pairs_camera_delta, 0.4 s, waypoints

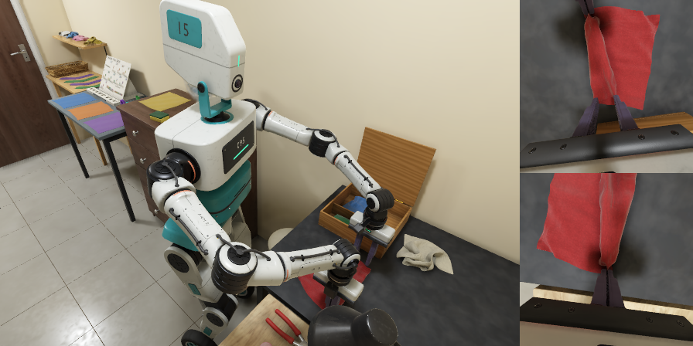R 216 419 900, 0 82 58, 74 39 -54, 2. L 353 291 1012, 0 81 58, -74 -39 55, 36. Base. Camera 883, 0 -82 -58

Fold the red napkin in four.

R: position x=+0 y=+0 z=+0 rotation rx=-0.2 ry=+0.2 rz=+0.3 grip=-2 | L: position x=-12 y=+10 z=+14 rotation rx=-0.1 ry=+0.6 rz=+0.1 grip=-3 | base forward=+0 left=+0 turn_left=+0.0
